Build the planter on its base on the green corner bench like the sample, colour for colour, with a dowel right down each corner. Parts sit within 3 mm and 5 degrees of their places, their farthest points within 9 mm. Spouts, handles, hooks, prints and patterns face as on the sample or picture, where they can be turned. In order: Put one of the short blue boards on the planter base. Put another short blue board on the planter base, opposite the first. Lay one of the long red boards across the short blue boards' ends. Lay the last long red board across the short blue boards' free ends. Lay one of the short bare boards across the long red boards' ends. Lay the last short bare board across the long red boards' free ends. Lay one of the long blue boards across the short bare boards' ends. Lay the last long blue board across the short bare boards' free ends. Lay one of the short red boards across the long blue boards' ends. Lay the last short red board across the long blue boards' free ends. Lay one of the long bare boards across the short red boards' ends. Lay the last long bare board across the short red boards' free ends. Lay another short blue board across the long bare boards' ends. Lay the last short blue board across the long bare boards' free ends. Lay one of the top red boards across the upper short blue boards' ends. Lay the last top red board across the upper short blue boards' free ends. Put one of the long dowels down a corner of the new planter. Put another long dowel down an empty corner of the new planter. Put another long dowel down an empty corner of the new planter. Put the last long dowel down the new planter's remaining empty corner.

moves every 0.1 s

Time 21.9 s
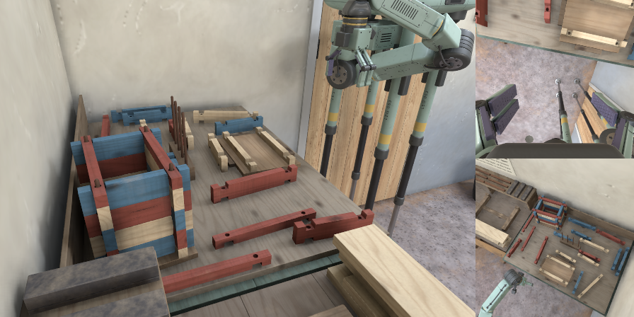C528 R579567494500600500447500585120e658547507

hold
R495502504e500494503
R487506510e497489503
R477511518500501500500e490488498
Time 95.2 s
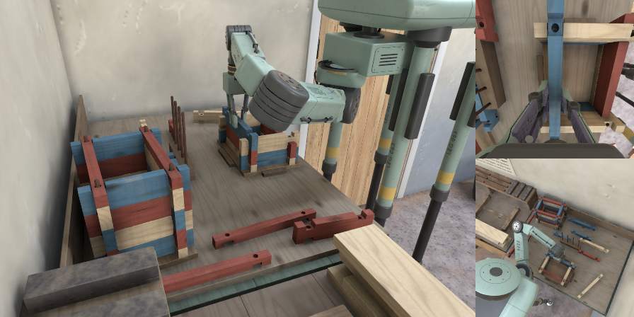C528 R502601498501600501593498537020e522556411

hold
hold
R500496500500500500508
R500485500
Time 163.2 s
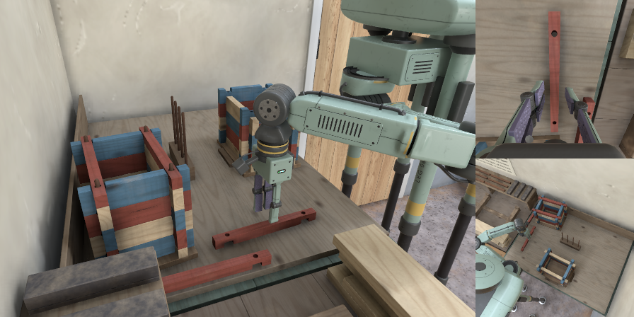C528 R520617405500600500542500409038e605566377

hold
hold
R499507501
R500515501
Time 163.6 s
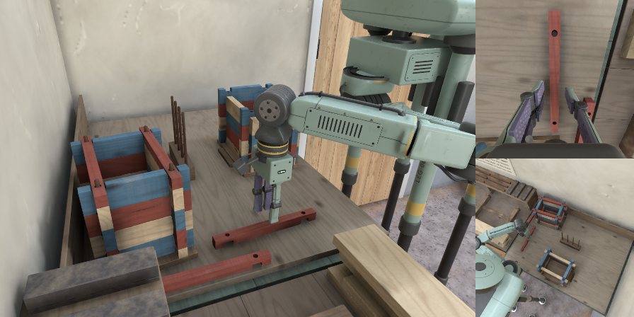C528 R520618405500600500542500409038e605566377

R500520501
R500521500
R500517500
R500512500500500500472e500503500
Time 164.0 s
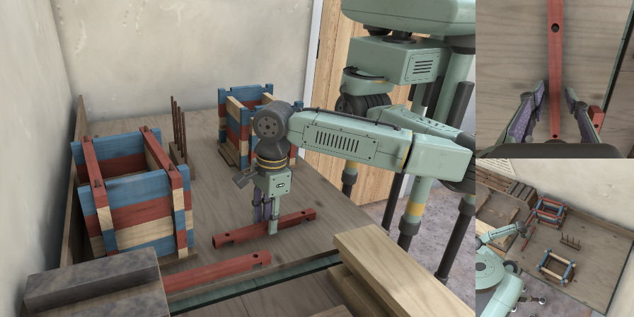C528 R520626405500600500542500409038e605571376

R500506500
hold
hold
hold
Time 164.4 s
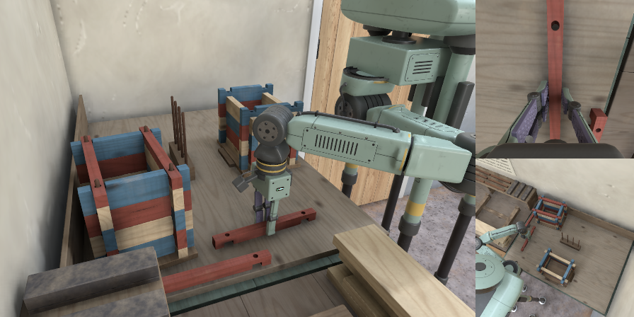C528 R520628405500600500542500409020e605571376

R500500500
hold
hold
hold
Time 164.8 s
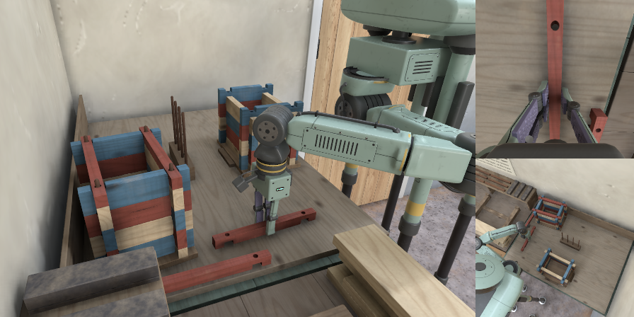C528 R520628405500600500542500409019e605571376

R500488500
R500474500
R500459500500499500500e500480502
R500449501500497500500e498472504
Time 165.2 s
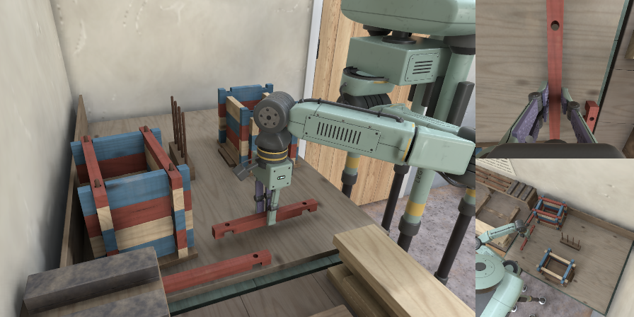C528 R520619405500600500542500409019e605567376

R500445504500492499500e497467505
R501445509501486499500e496466507
R502447516501482500500e497465509
R503450522500481500500e495462512
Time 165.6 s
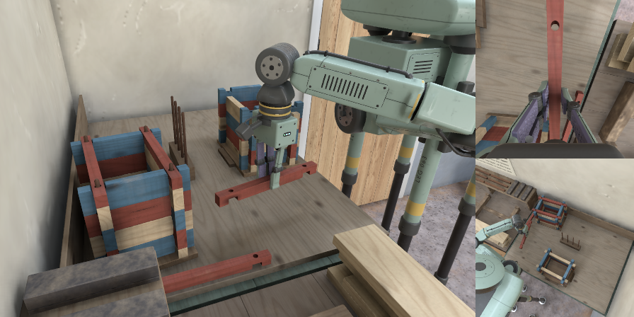C528 R520596409500600500557500418019e604553379

R504456530500480500500e495461514
R504461537501480499500e490470510
R505468543501480500500e480487502
R505474548501480500500e474492500
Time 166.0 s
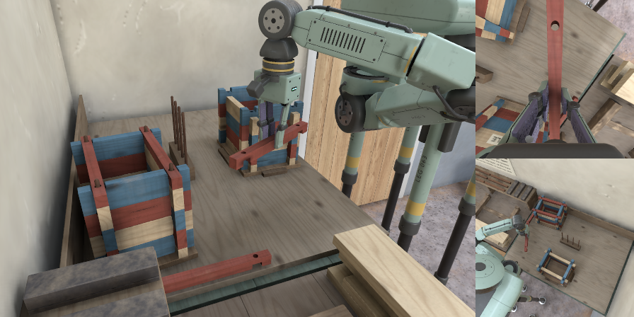C528 R522579423500600500578500437019e600541383

R506481551501480499500e471490501
R507487553501480499500e470487504
R508491556501479500500e463489504
R507494555501480500500e457492504
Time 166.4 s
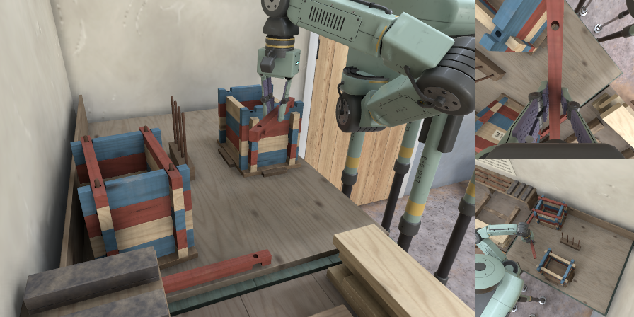C528 R524573444500600500592500462019e587536384

R507495556501480500500e451492507
R507495556501480499500e449490512
R507495556501480499500e448487518
R506495556501479500500e447486523
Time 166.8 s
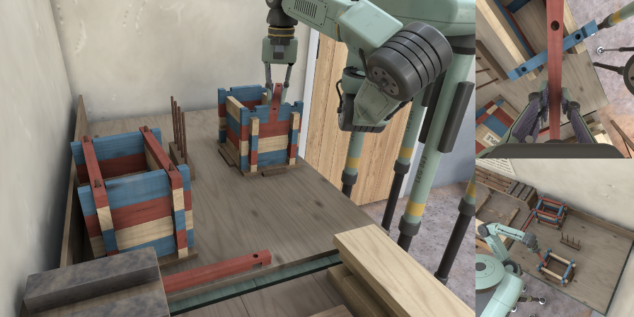C528 R527571464500600500599500485019e567531389

R506496556501479500500e448486528
R507496556501480500500e450485533
R507498556501480500500e448488538
R507499556502481500500e444495542
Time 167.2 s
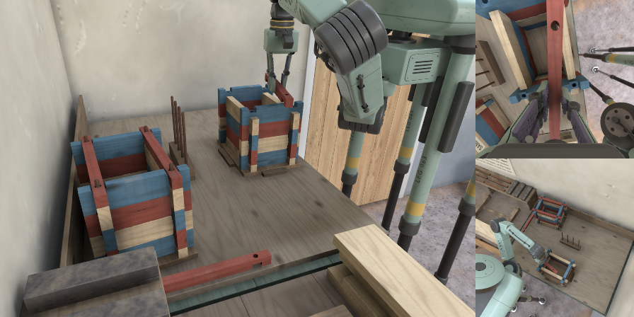C528 R530569490500600499598500518019e546524403

R506502552502483500500e446502543
R505505545501486500500e453505541
R504509533501491500500e463509532
R502511520e474512520
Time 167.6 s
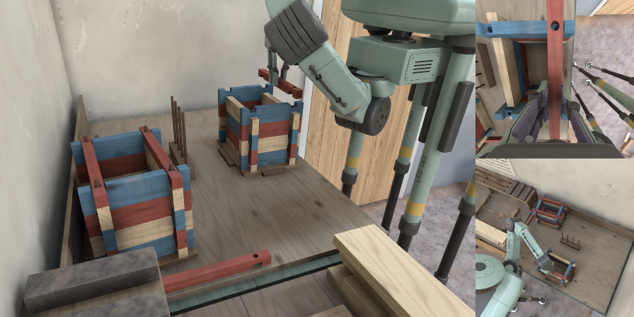C528 R532570508500600500593500536019e527525419

R500509509e485510510
hold
R500500501
hold
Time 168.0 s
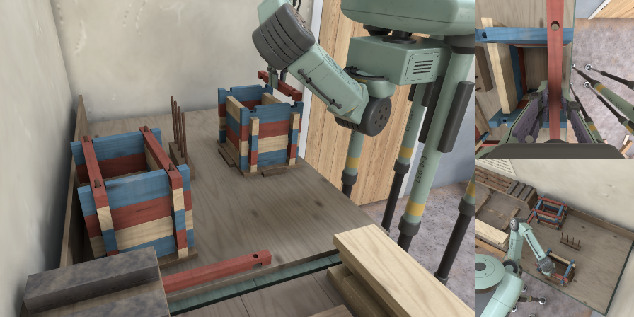C528 R532573510500600501593500537019e523528421

R500501500
R499506499499500500500e495505501
R499511499e490511503
R500515500e484517504
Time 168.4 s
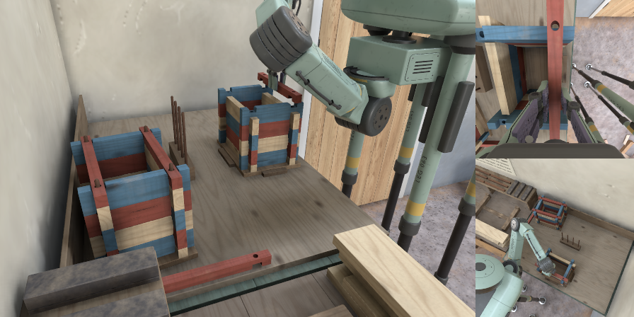C528 R532575510500600500593500537019e521530422

R500515500e482521505
R500514500e484520504
R500513500e488517503
R500510500e493510502
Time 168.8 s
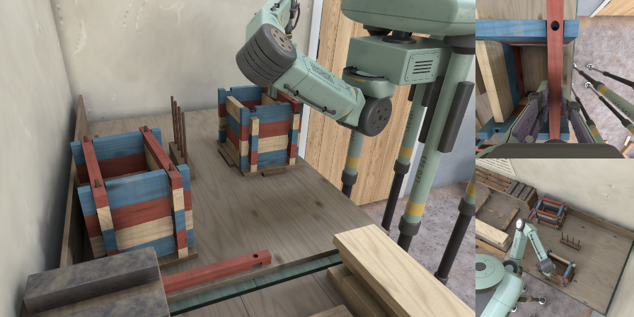C528 R532581510500600500593500537019e515537423

R500507500
hold
hold
R500501500500500500511
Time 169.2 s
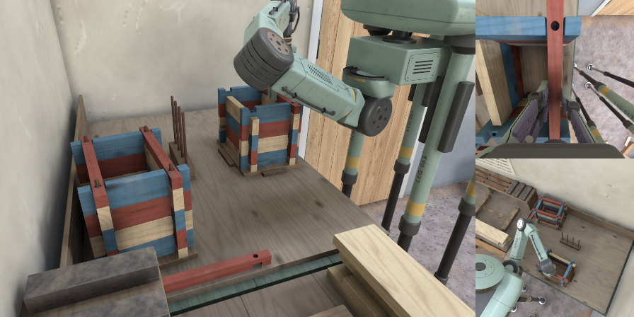C528 R532583510500600500593501537019e514539424

hold
hold
hold
R500497500500500500508
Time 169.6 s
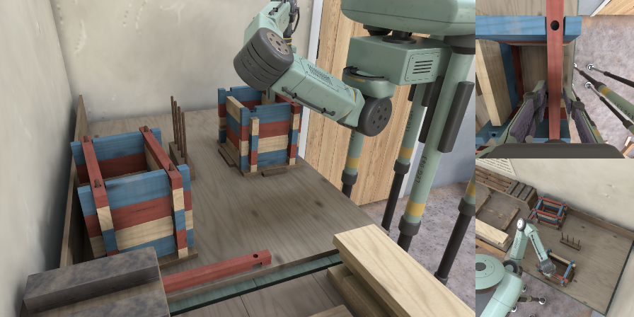C528 R532583510500600499593501537030e514539423

R500487500
R499475498
R497465489500496500500
R494460477500492500500
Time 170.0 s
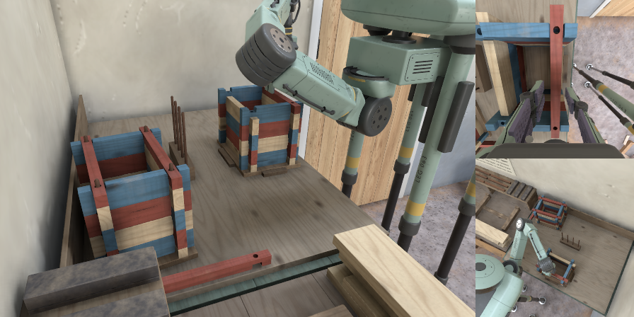C528 R531574509500600500592501539038e516536423

R490473461500487500500
R486490449500484499500e527512454
R484504443500482499500e530522448
R484511442499481500500e534524450
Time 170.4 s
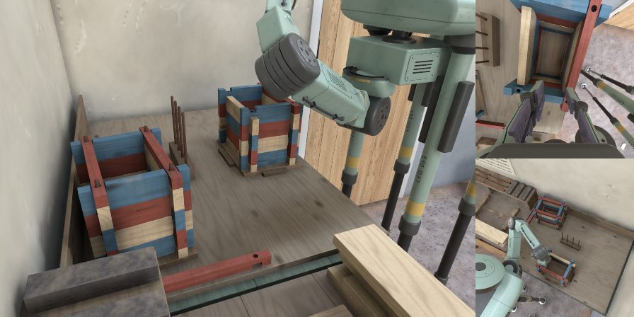C528 R526567490500600501582499557038e526540406

R485517444499481500500e546517451
R485519445499482500500e559508454
R486520446499482500500e563505461
R486520446499482500500e563504469
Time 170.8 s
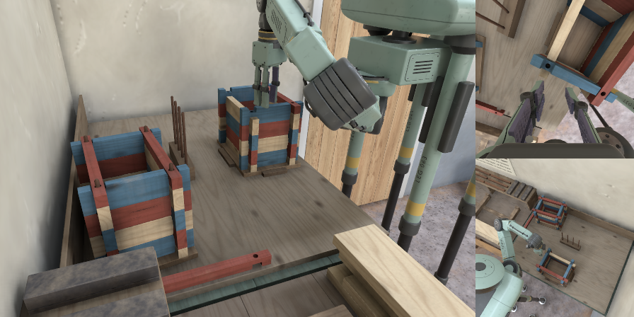C528 R521574468500600500565499576038e548546388

R485521445499481500500e559507474
R485520446500482501500e556503483
R485520447500482501500e548506487
R485521446499482501500e546502492
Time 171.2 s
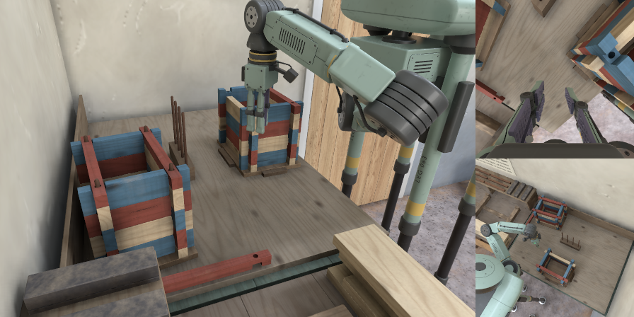C528 R515583445500600501543499590038e571549379

R486521446499482500500e540500496
R486521446499482500500e532503497
R485520446499481501500e523510496
R484521446499481501500e517514495
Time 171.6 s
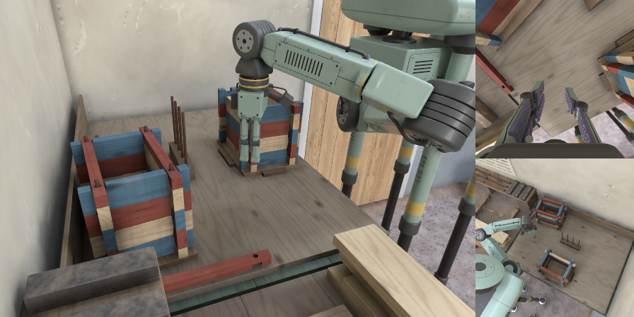C528 R509591423501600501518499598038e584551378

R484521446499481501500e513513496
R485521447499482500500e509510497
R485521447499482500500e506510497
R484522448499483501500e502511497
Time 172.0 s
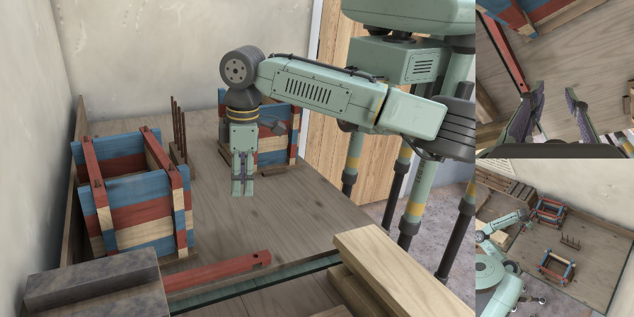C528 R504600401501600501492499600038e589556376

R484523448499482501500e499511497
R485525448499482501500e496513497
R486525455499485500500e494513497
R488524462499489500500e493511498
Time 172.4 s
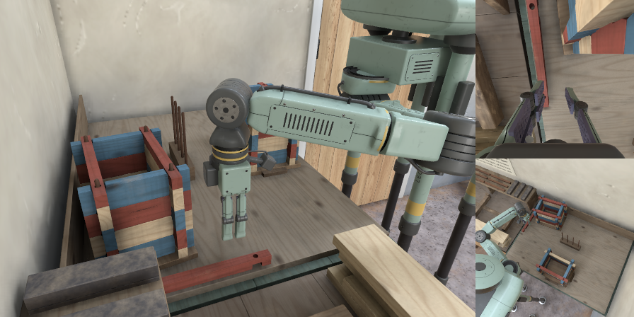C528 R498610380500600501468500595038e588561375

R491521474499494501500e494510498
R494518484e497510498
R496511494e498505499
R498505498500500500500
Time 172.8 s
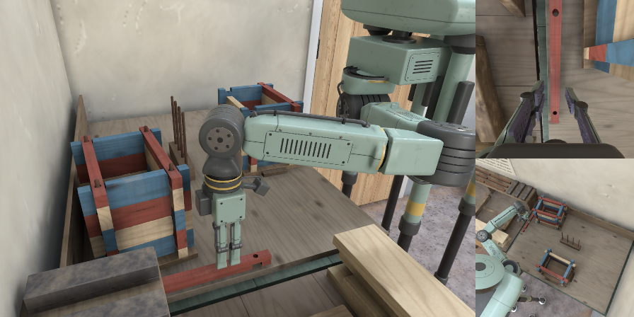C528 R496618372500600500463500593038e586565374

R499500500
hold
hold
hold
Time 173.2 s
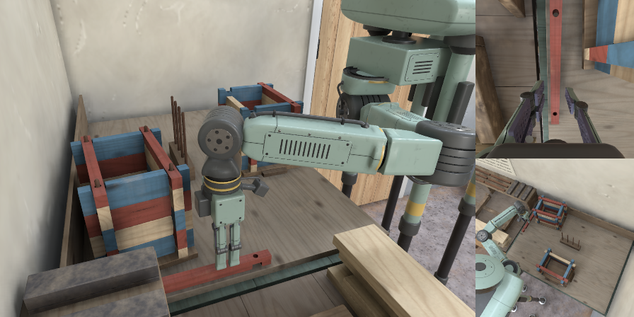C528 R496618372500600500463500593038e586565374

R500507501
R500515502
R500521501
R500520500
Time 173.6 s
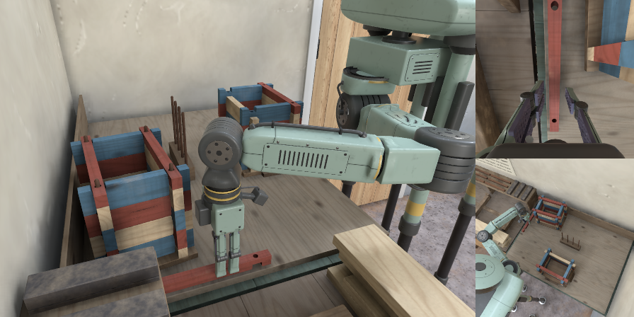C528 R496624372500600500463500593038e586568374

R501516500
R500511500499500500471
R500506500
R500503500500500500500
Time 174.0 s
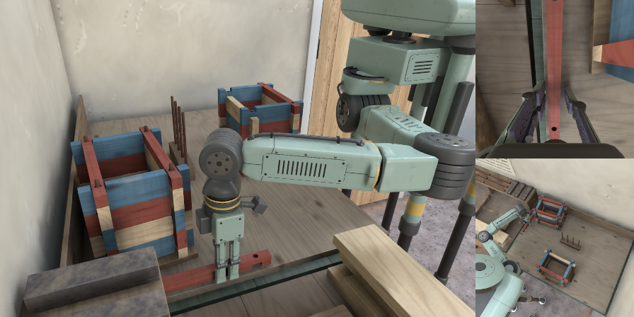C528 R496628372500600499463500593030e586570374

R500501500
hold
hold
hold
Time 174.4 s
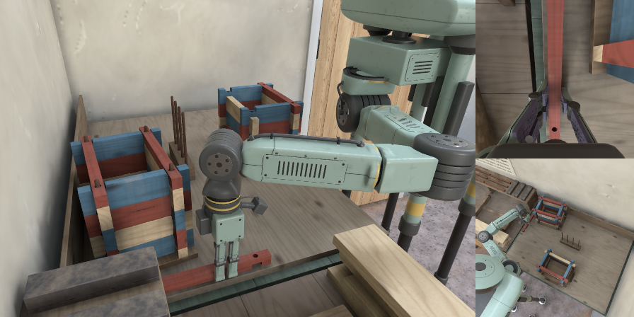C528 R496628372500600500463500593019e586571374

hold
hold
R500488500e500491501
R500474500e500484502
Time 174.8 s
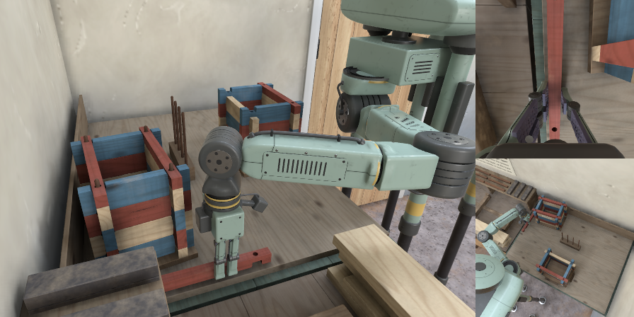C528 R496625372500600500463500593019e586570374

R500458500e499478503
R500450501e498476504
R500444502e496474505
R500443504e495471507
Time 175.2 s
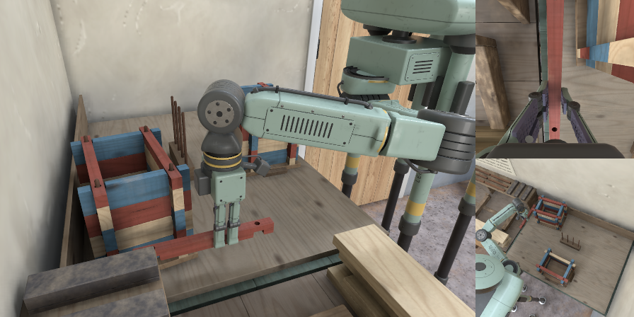C528 R496604373500600500463500593019e585560375

R500442507e494471508
R501444510e494471509
R501445515500503500500e494473509
R502446519500506500500e493474510
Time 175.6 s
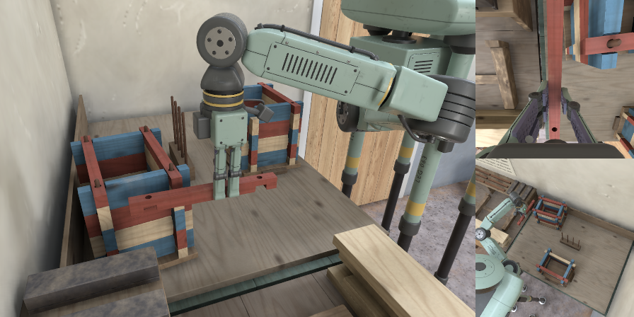C528 R496581378500600500466500594019e583548379

R502452525500512500500e493479509
R502458530500517500500e492482508
R503465537500519499500e492485507
R504472542500519499500e492487507
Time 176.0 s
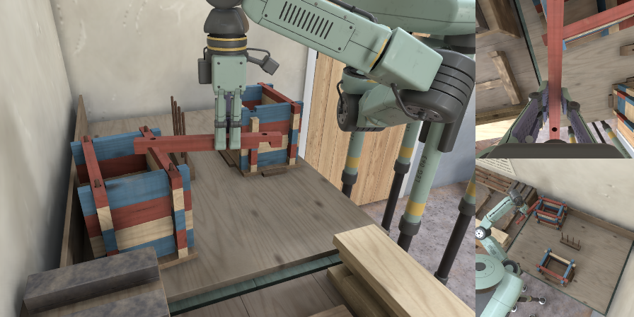C528 R497564391500600499488501599019e580540382

R504481546500520500500e492492505
R504488550501520500500e491495504
R504495551501520500500e490497502
R504500551501519500500e488498502
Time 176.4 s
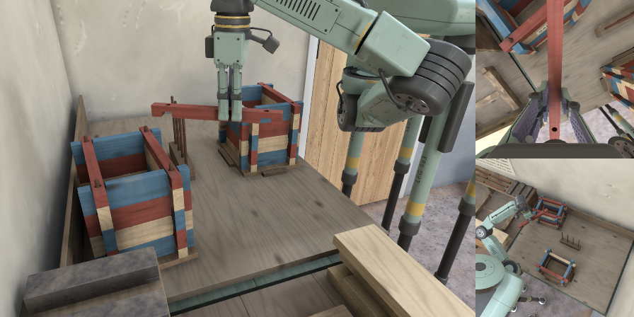C528 R499560411500600499516501599019e577537384

R504503552501520500500e485499502
R504505552501520500500e482500503
R503505552501520500500e479499504
R504505552501520500500e476498506
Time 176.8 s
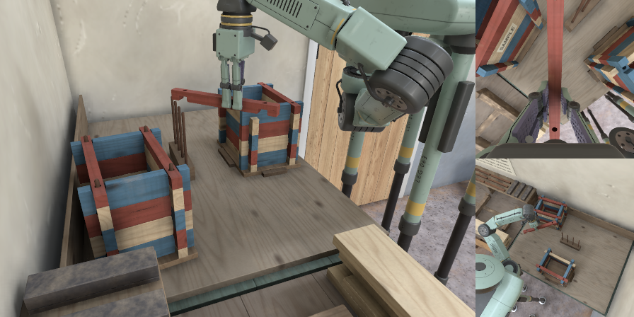C528 R500562433499600500544501590019e570536385

R504504552500520500500e474497508
R504504552500520500500e472496510
R504505551501520500500e471496512
R504505551501519499500e470495514
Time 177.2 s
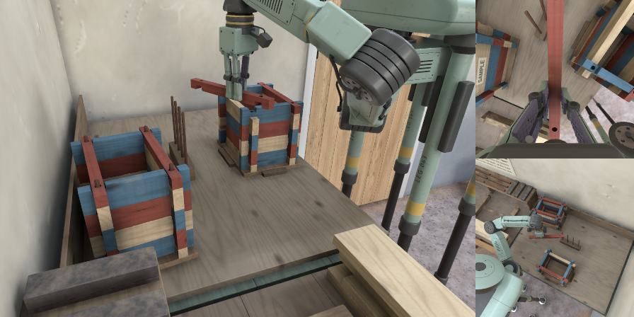C528 R502564454499600500567501574019e559534389

R504505552501520500500e468495517
R504505551501520500500e467494520
R504507550501519500500e459503521
R504509551501519500500e452510524
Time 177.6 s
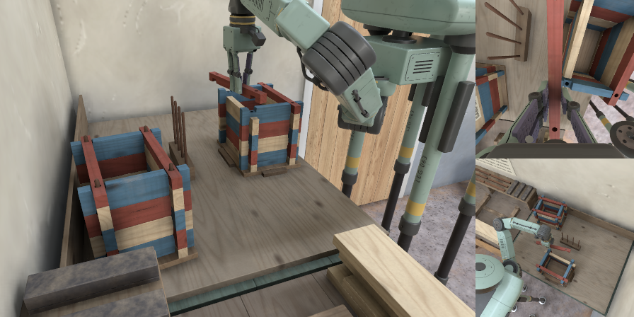C528 R503566475500600500585500552019e544533397

R503511548501517500500
R503512542501514500500
R503513531500509500500
R502514519
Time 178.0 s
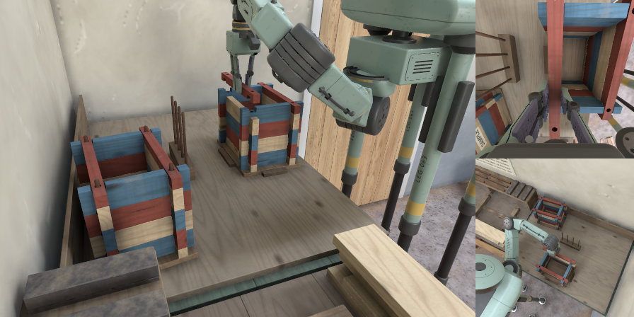C528 R504571490500600499593500537019e530534407

R500509508
R500503502501500500500
hold
hold
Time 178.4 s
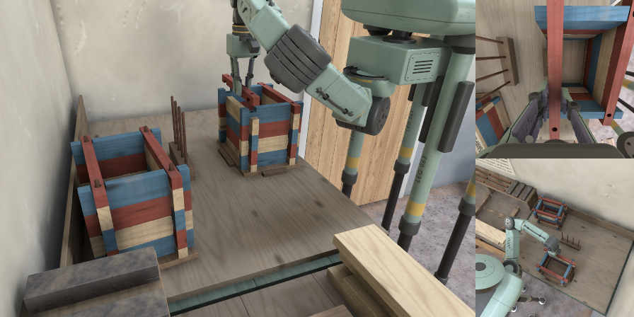C528 R504573492500600500593500537019e528535408

R500506499
R500511498501500501500
R500515498e502505494
R500514499
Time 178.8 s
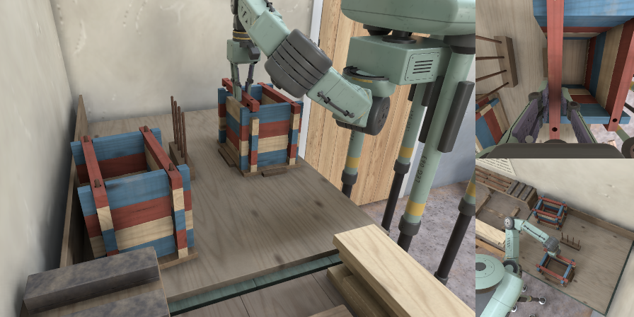C528 R504577491499600501593500537019e529537406

R500514500
R500512500
R500510500
R500507500
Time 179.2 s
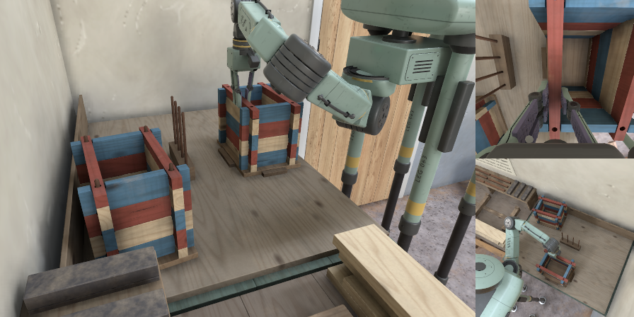C528 R504582491499600501593500537019e528539405

hold
hold
hold
R500500500500500500511
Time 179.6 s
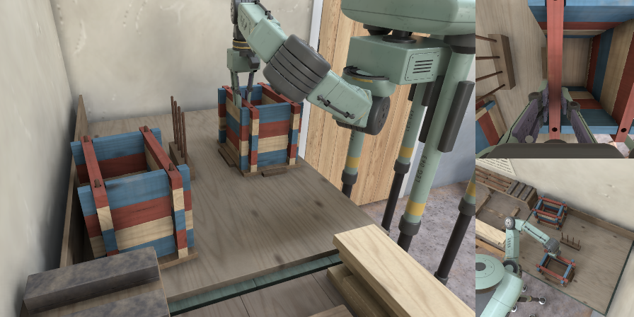C528 R504582491499600501593500537019e528539405

hold
hold
hold
R500494500500500500496
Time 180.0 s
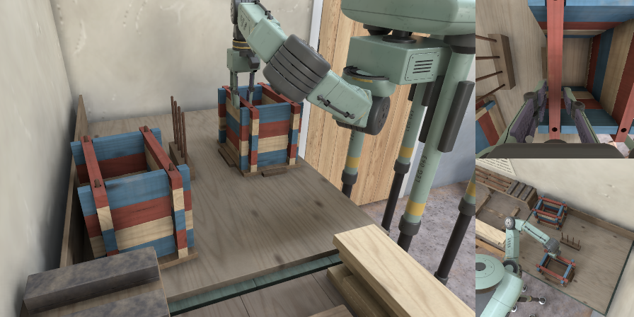C528 R504582491499600501593500537030e528539405

R500482500
R491474494503500501500
R475474483507500503500e510507486
R460480473511500504500e512518478
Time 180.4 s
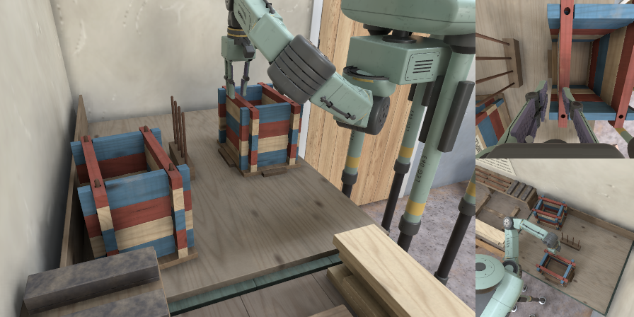C528 R498573487497600507593500537026e530539403

R452487468513500505500e510528475
R450493468514500506500e507533477
R450496468514500506500e506533480
R452497468514500506500e504530485
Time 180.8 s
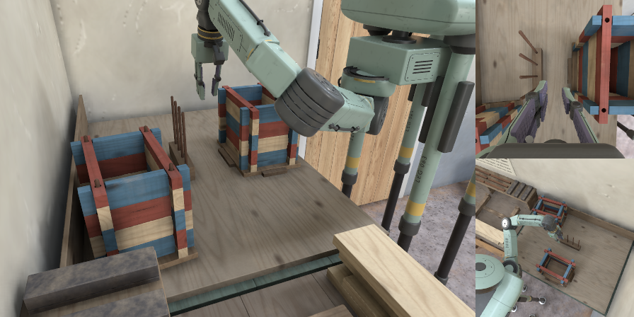C528 R478570473490596527593500537026e533551394

R457497472512500505500
R465498477509499504500
R475498484505499503500
R484499490503500502500
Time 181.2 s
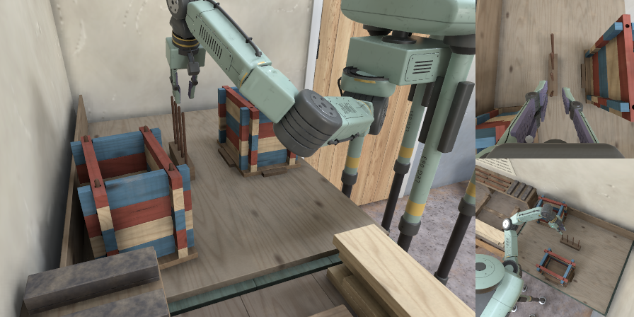C528 R465569464485591538593500537026e533560392

hold
hold
hold
hold
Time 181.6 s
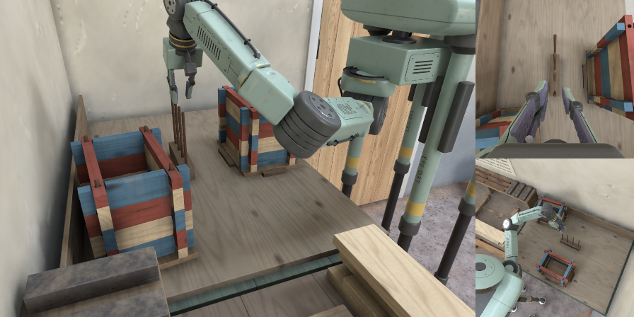C528 R464569464485591538593500537026e533561392

R500507500
R500515500
R500521500e504509495
R500520500
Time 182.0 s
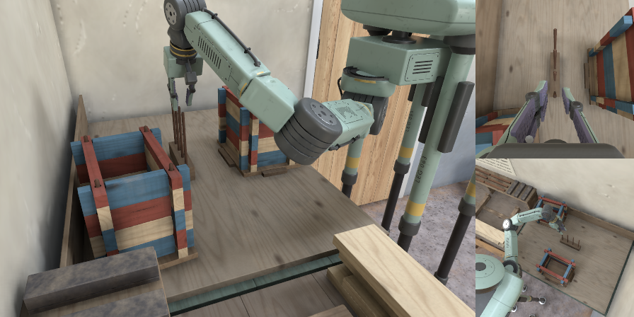C528 R464575464485591538593500537026e533563390

R501517500499500500500
R500512501499500500474
R500506500
R500503500
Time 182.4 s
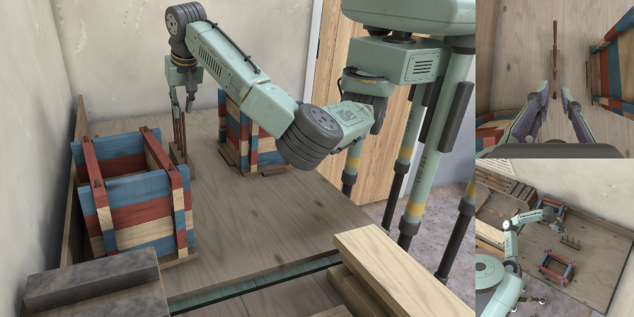C528 R464579464485591537593500537019e534566390

hold
hold
hold
hold
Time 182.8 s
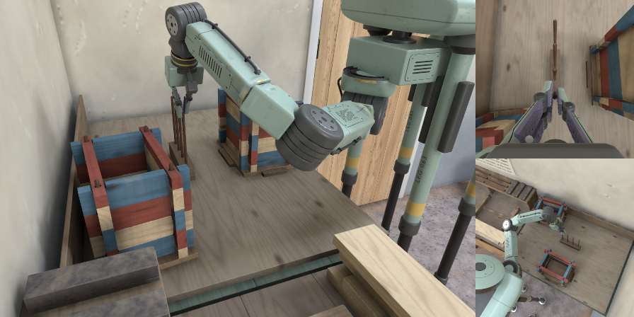C528 R464579464485591537593500537007e534566389

hold
R500489500
R500476500
R501461500e497475508
